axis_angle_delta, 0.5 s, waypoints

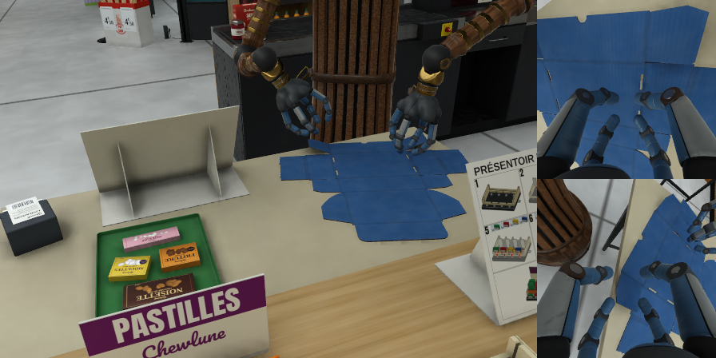R 524 -79 80, -5 59 -81, 100 8 0, 72, tips 0 -45 179, 46 0 179, 0 46 179, -46 0 179. L 615 223 60, 4 -21 -98, -85 50 -14, 45, tips 0 33 179, 32 0 178, 0 -32 179, -32 0 179. Base. Camera 2055 139 735, -85 -22 -49, -23 97 -5

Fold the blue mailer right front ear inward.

right position: 0.0 -0.2 0.0; gripper: 7.2; thumb: 0.0 0.0 0.0; index: 0.0 0.0 0.0; middle: 0.0 0.0 0.0; ring: 0.0 0.0 0.1
left position: 4.1 -3.6 -4.4; rotation: 0.99 0.13 -0.11 9.1; gripper: 4.6; thumb: 0.0 0.0 0.0; index: 0.1 0.0 0.1; middle: 0.0 -0.1 0.0; ring: -0.1 0.0 0.1
base: 0.0 0.0 0.0
